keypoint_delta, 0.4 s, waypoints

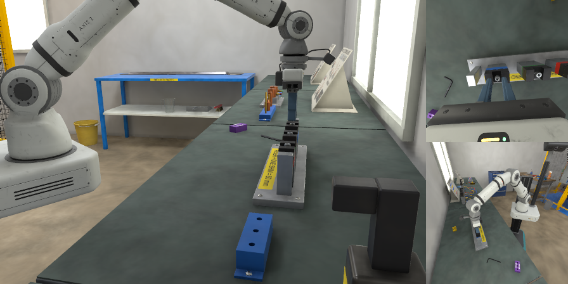R 204 198 952, 0 100 -1, -26 -1 -97, 22. Base. Camera 323, -1 27 96, 100 2 0

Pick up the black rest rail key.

R522501552456492531435493529 B500500500
